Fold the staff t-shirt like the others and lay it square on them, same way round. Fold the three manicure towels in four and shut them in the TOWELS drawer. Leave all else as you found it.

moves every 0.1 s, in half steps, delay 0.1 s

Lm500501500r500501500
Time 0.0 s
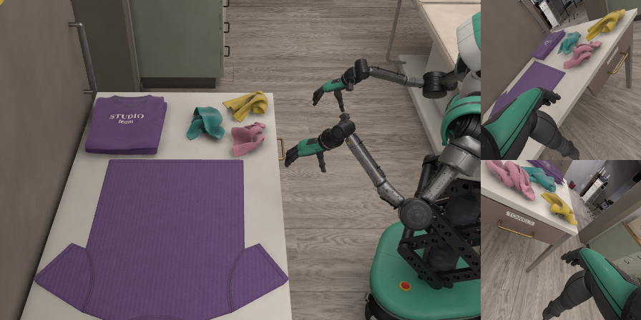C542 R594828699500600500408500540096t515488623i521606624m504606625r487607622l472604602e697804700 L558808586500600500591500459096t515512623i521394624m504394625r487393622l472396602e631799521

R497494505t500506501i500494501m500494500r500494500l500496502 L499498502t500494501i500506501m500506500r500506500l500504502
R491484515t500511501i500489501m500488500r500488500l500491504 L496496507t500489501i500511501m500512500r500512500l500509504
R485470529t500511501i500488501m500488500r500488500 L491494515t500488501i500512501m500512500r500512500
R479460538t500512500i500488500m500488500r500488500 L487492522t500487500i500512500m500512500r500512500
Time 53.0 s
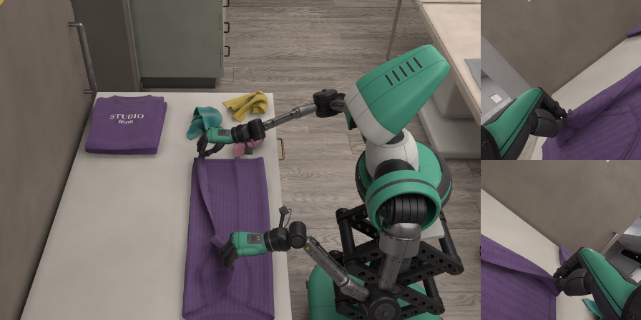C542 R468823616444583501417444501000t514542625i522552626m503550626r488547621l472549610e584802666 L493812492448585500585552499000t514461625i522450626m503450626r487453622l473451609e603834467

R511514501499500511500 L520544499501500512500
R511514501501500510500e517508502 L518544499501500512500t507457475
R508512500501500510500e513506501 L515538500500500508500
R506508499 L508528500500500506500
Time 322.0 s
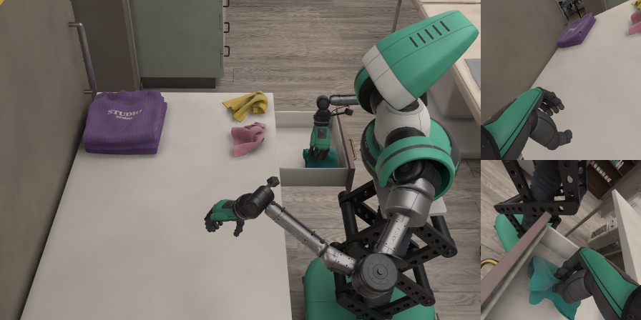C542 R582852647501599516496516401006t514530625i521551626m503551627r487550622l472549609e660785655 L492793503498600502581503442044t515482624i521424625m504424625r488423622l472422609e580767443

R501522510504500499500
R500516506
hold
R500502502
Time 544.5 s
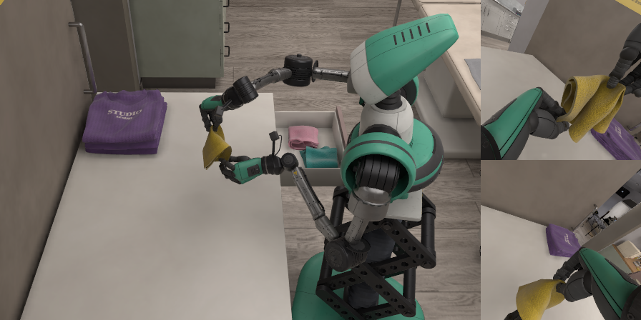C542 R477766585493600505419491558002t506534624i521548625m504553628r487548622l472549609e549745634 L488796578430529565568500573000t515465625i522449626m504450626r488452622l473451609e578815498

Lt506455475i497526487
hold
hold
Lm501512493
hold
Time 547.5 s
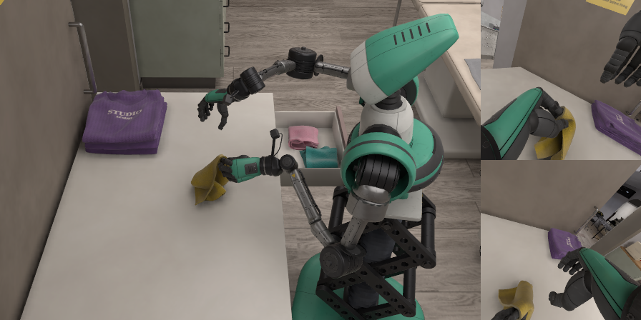C542 R480764590486599496416490553050t515514624i521579625m504579625r487580621l472581609e553745645 L488794576437543565577521561000t515462625i522449626m506451625r488453621l473451609e573812489

R527500549484490510500 L498470484474516505500
R530502552486490510500 L497468482472516505500e463474462
R530502552486488510500 L497464480472516505500e460470463
R530502552486488510500 L497462480472516505500e460470467
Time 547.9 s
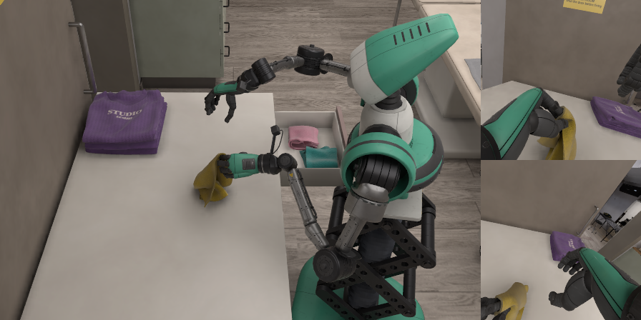C542 R485764600479597485413488548050t515514624i521579625m504579625r487580621l472581609e563751660 L488788572443554562582534546000t515461625i522449626m506451625r488453621l473451609e566808482

R529504550486490510500 L497460480472516503500e463468470
R528504546486490510500e568526549 L497460482472514503500e462466473
R526504539486490510500 L498458484474514505500
R523506531488490509500 L496458485474516505500
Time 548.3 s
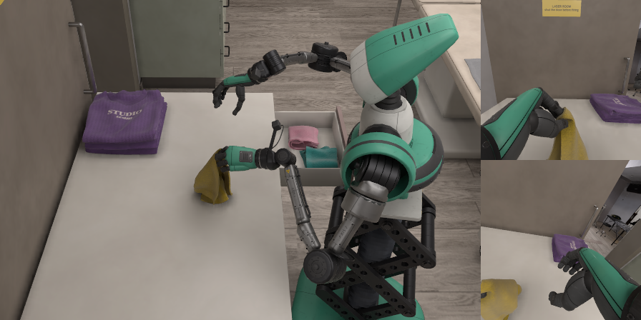C542 R491765610473592473410486542050t515514624i521579625m504579625r487580621l472581609e578756672 L487781568448565556585544528000t515461625i522449626m506451625r488453621l473451609e558801476

R520506528490492509500 L497454486472516503500
R521510526489492507500 L497452488472514503500
R522512523489492507500 L497448488472514505500
R522514523489492507500 L499446490474516505500
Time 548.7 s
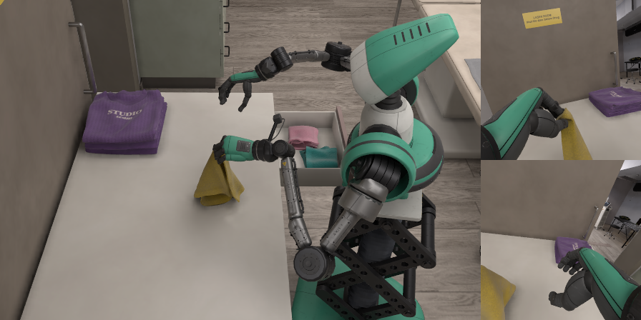C542 R496766615469588464409483537050t515514624i521579625m504579625r487580621l472581609e591759679 L487772564452574547586551509000t515461625i522449626m506451625r488453621l473451609e549793472

R522516521490492509500 L499442490474516505500
R521518519490492509500 L499440490474516503500
R522518515489492507500 L498438490472516503500e455446501
R522520513489492507500 L498436490472516505500
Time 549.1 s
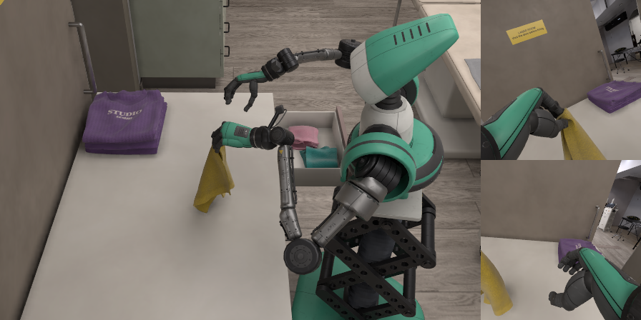C542 R500770619466583456408480533050t515514624i521579625m504579625r487580621l472581609e604759683 L487760562454581537584553489000t515461625i522449626m506450625r488453621l473451609e541785472

R521522511489492507500 L499434490472514505500
R519522510491494506500 L500436494476514504500
R516516506493494506500 L501448496482512503500
R511512503495496503500 L501464496488508501500
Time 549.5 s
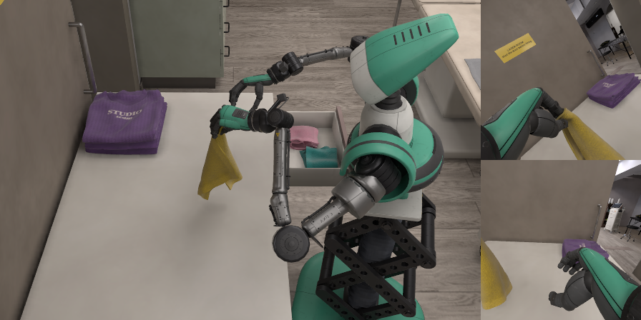C542 R505774621465578448407478530050t515514624i521579625m504579625r487580621l472581609e614756685 L486747560455585525580552469000t514461625i522449626m506450625r488453621l473451609e532773474

hold
L500496500498500500500
hold
hold
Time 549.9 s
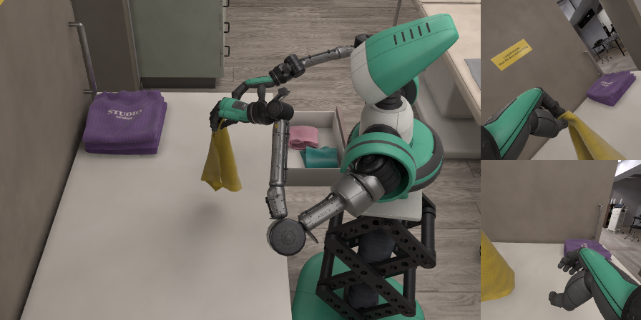C542 R506775622465576445407477529050t515514624i521579625m504579625r487580621l472581609e617755686 L486743559455587522578550463000t514461625i522449626m506450625r488453621l473451609e530770475

L500498500
hold
hold
hold
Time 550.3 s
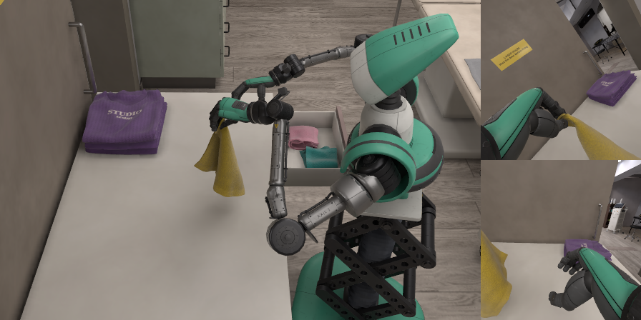C542 R506775622465576445407477529050t515514624i521579625m504579625r487580621l472581609e617755686 L486743559455587522578550463000t514461625i522449626m506450625r488453621l473451609e529770475

hold
hold
hold
hold
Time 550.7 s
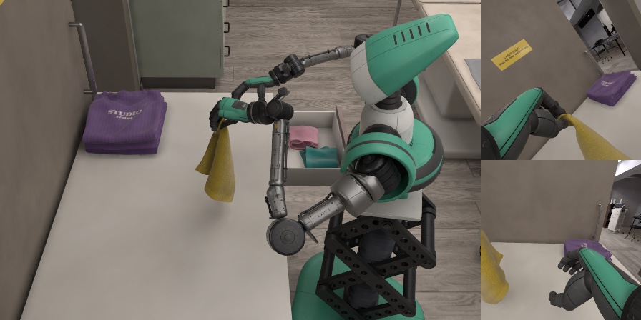C542 R506775622465576445407477529050t515514624i521579625m504579625r487580621l472581609e617755686 L486743559455586522578550463000t514461625i522449626m506450625r488453621l473451609e529770475

hold
hold
hold
hold
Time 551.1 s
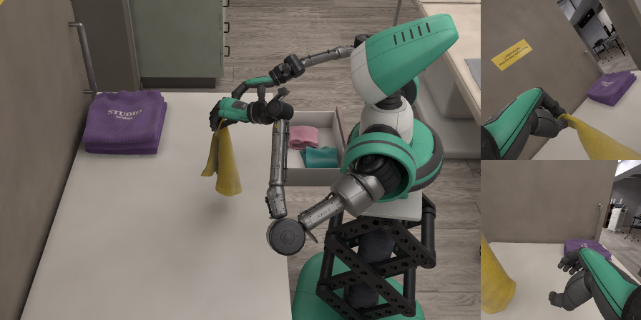C542 R506775622465576445407477529050t515514624i521579625m504579625r487580621l472581609e617755686 L486743559455586522578550463000t514461625i522449626m506450625r488453621l473451609e529770475

hold
hold
hold
hold
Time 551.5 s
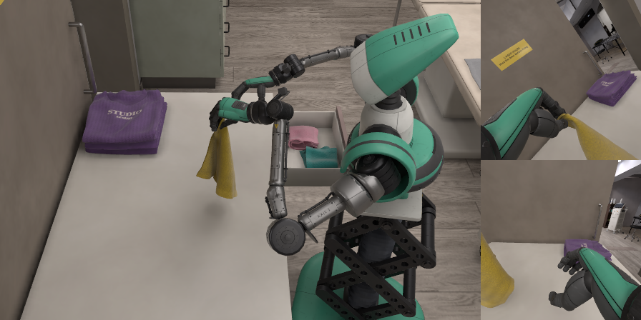C542 R506775622465576445407477529050t515514624i521579625m504579625r487580621l472581609e617755686 L486743559455586522578550463000t514461625i522449626m506450625r488453621l473451609e529770475

hold
hold
hold
hold
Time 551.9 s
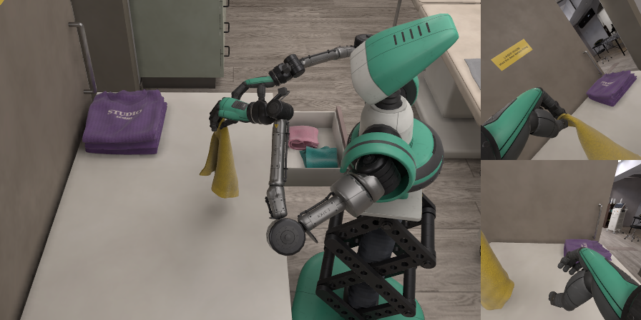C542 R506775622465576445407477529050t515514624i521579625m504579625r487580621l472581609e617755686 L486743559455586522578550463000t514461625i522449626m506450625r488453621l473451609e529770475

hold
hold
hold
hold
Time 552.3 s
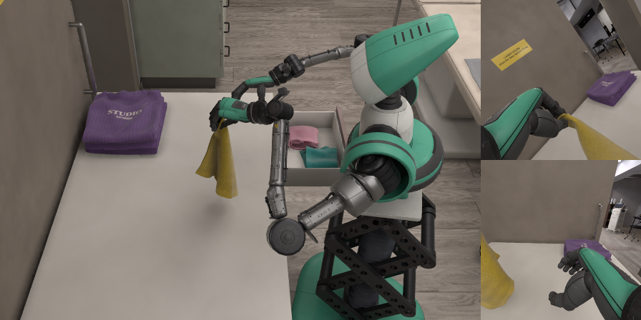C542 R506775622465576445407477529050t515514624i521579625m504579625r487580621l472581609e617755686 L486743559455586522578550463000t514461625i522449626m506450625r488453621l473451609e529770475

hold
hold
hold
hold
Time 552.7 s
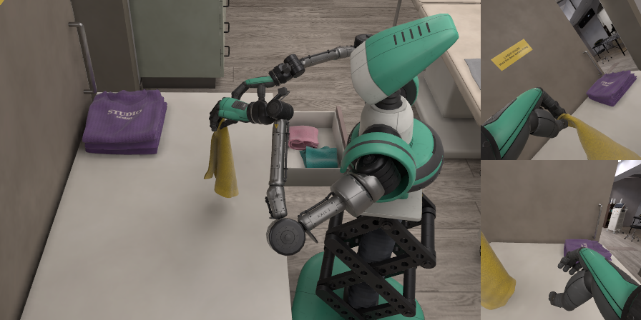C542 R506775622465576445407477529050t515514624i521579625m504579625r487580621l472581609e617755686 L486743559455586522578550463000t514461625i522449626m506450625r488453621l473451609e529770475

hold
hold
hold
hold
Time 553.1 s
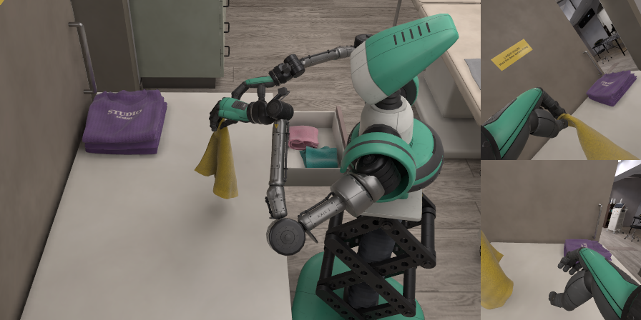C542 R506775622465576445407477529050t515514624i521579625m504579625r487580621l472581609e617755686 L486743559455586522578550463000t514461625i522449626m506450625r488453621l473451609e529770475

hold
hold
hold
hold
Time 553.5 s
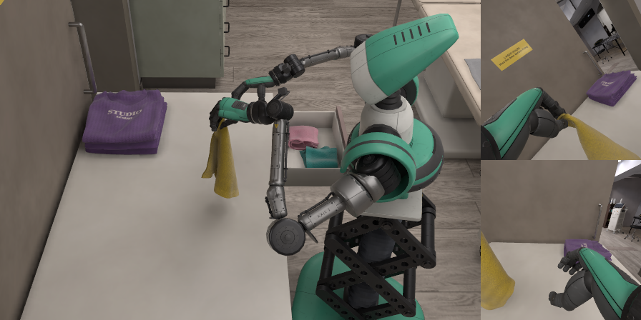C542 R506775622465576445407477529050t515514624i521579625m504579625r487580621l472581609e617755686 L486743559455586522578550463000t514461625i522449626m506450625r488453621l473451609e529770475

hold
hold
hold
hold
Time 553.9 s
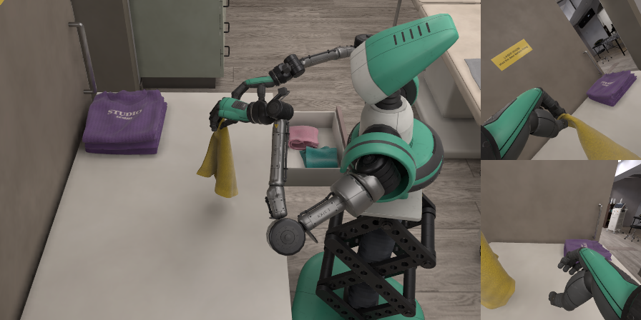C542 R506775622465576445407477529050t515514624i521579625m504579625r487580621l472581609e617755686 L486743559455586522578550463000t514461625i522449626m506450625r488453621l473451609e529770475

hold
hold
hold
hold
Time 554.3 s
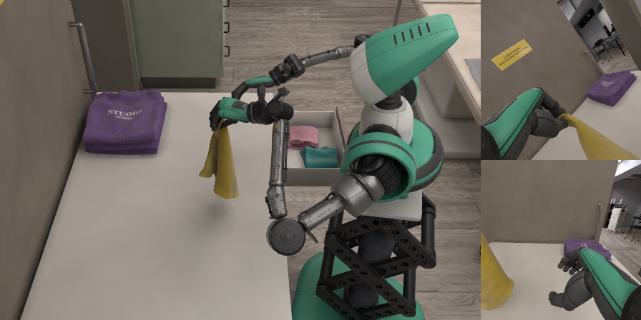C542 R506775622465576445407477529050t515514624i521579625m504579625r487580621l472581609e617755686 L486743559455586522578550463000t514461625i522449626m506450625r488453621l473451609e529770475

hold
hold
hold
hold
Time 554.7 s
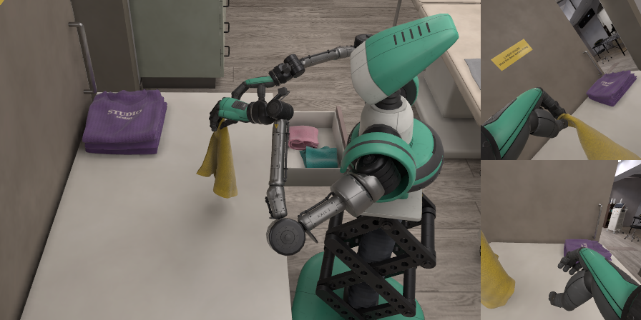C542 R506775622465576445407477529050t515514624i521579625m504579625r487580621l472581609e617755686 L486743559455586522578550463000t514461625i522449626m506450625r488453621l473451609e529770475

hold
hold
hold
hold
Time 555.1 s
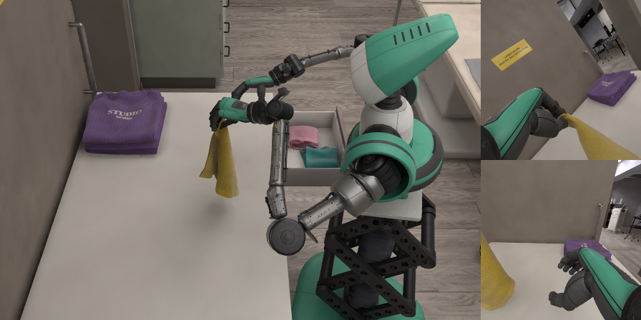C542 R506775622465576445407477529050t515514624i521579625m504579625r487580621l472581609e617755686 L486743559455586522578550463000t514461625i522449626m506450625r488453621l473451609e529770475

hold
hold
hold
hold
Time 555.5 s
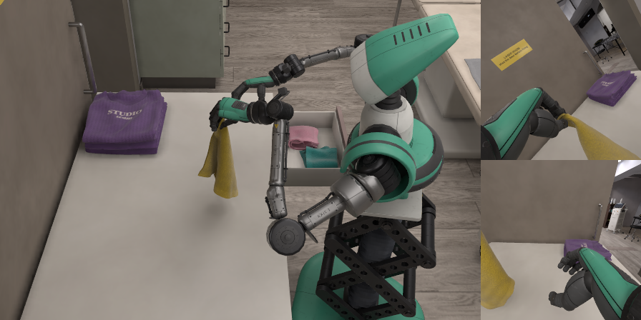C542 R506775622465576445407477529050t515514624i521579625m504579625r487580621l472581609e617755686 L486743559455586522578550463000t514461625i522449626m506450625r488453621l473451609e529770475

hold
hold
hold
hold
